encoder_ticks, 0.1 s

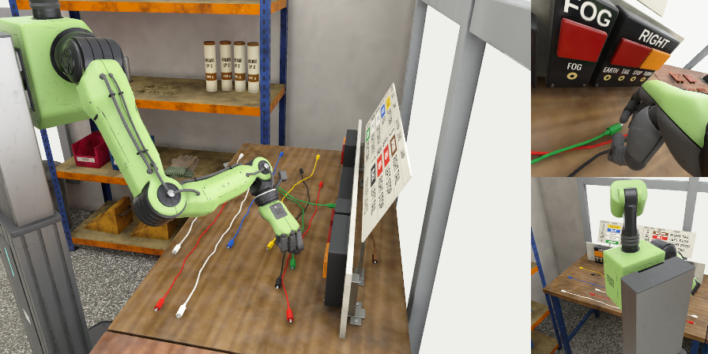R joints -7 39 98 -96 106, 359 -497 36, 7 -6 -100, -20 -98 4, 9, tips 17 30 107, 18 64 108, 6 43 74, -10 40 66. Torso joints 773. Base. Camera -329 -1113 697, 63 64 -44, 71 -70 0
1971,2497,3158,953,3252,9,17,30,107,18,64,108,6,43,74,-10,40,66,773,0,0,2048

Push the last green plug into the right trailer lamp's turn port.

2003,2475,3137,899,3387,9,17,30,107,17,63,107,5,43,74,-10,40,66,773,0,0,2048
